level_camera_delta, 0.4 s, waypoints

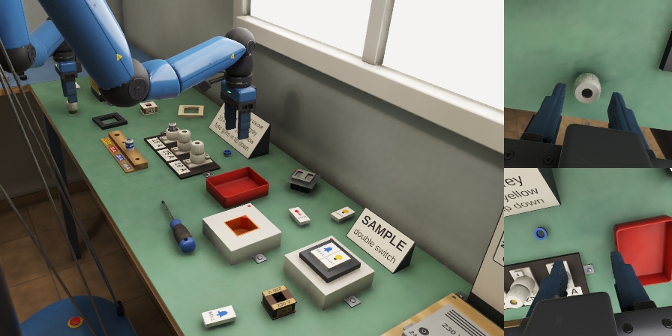R -16 511 1077, 0 100 0, 53 0 -85, 53. L -573 575 1417, 0 100 0, 53 0 -85, 53. Base. Camera 635, 2 50 86, 100 -4 0

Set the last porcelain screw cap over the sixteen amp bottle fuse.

R500500500 L500526500500500500500 B500500500
